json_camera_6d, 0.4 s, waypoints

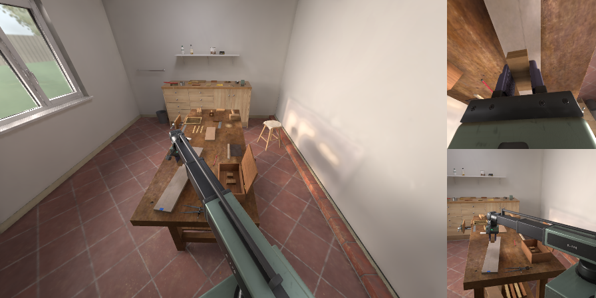R -273 73 963, 0 82 57, -99 -10 14, 29. Base. Camera 728, 0 -82 -57
{"arm": {"position": [-0.273, 0.073, 0.963], "rotation": [-0.169, 0.564, -0.808, -0.986, -0.098, 0.138], "gripper": 0.029}, "base": [0.000, 0.000, 0.000]}

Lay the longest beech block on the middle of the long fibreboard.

{"arm": {"position": [-0.272, 0.096, 0.979], "rotation": [-0.172, 0.564, -0.808, -0.985, -0.100, 0.140], "gripper": 0.020}, "base": [0.000, 0.000, 0.000]}
